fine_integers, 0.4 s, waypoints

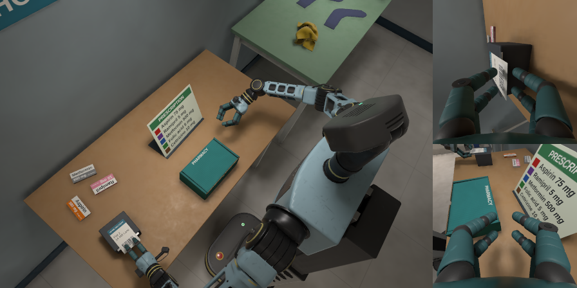R 498 -224 971, 22 79 -58, 96 -27 0, 23, tips 18 -20 131, 19 20 131, -19 20 131, -19 -20 131. L 432 421 879, 91 -11 -41, -40 5 -91, 23, tips 19 20 131, 19 -20 131, -19 -20 131, -19 20 131. Base. Camera 164 454 2105, 22 -43 -88, -78 -62 11
49838,-22412,97103,-19000,-14349,-9848,2347,1847,-2011,13091,1857,1956,13118,-1857,1991,13118,-1857,-2021,13060,43156,42112,87893,-14294,16197,-10542,2337,1898,1984,13106,1857,-1972,13133,-1857,-1970,13120,-1857,1962,13134,0,0,0

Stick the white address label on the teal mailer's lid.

49844,-22385,97109,-18987,-14339,-9859,1373,1847,-1511,13091,1857,1456,13118,-1857,1491,13118,-1857,-1621,13060,43128,42123,87872,-14305,16201,-10531,1193,1898,1484,13106,1857,-1372,13133,-1857,-1470,13120,-1857,1362,13134,0,3,-1
